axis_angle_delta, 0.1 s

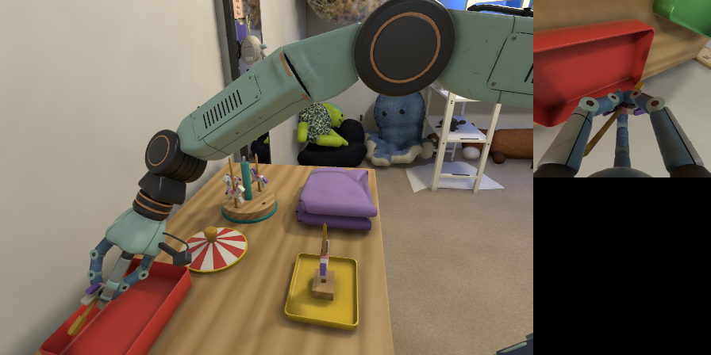R 753 169 103, 41 47 -78, 43 66 62, 7, tips 0 -5 147, 6 4 147, -20 12 146. Base. Camera 380 436 464, 27 -86 -43, -96 -27 -7

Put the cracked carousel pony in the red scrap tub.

position: 1.0 -0.6 0.9; rotation: 0.00 0.00 -1.00 8.0; gripper: 0.0; thumb: 0.0 1.1 -0.6; index: -1.4 -0.9 -1.0; middle: 1.2 -0.7 -0.5
base: 0.0 0.0 0.0
